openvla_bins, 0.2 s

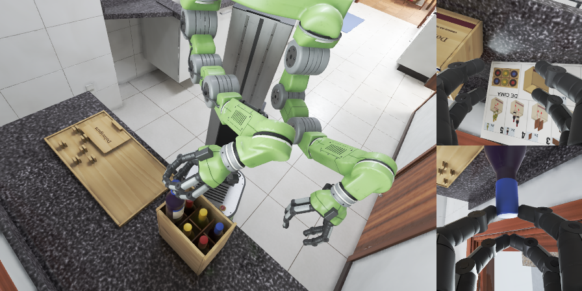R -108 84 551, -85 37 37, 7 78 -63, 18, tips 18 -18 146, 18 16 146, -18 5 145, -18 -5 144. L 226 236 660, -54 69 48, 77 63 -5, 54, tips 18 35 147, 18 -34 147, -18 -35 147, -18 36 147. Base. Camera 874, 15 -62 -77

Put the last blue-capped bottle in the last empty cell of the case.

124 141 144 128 128 128 6 128 128 128 128 128 128 128 128 128 128 128 128 128 128 128 128 128 128 109 128 128 128 128 128 128 128 128 128 128 128 128 128 128 128
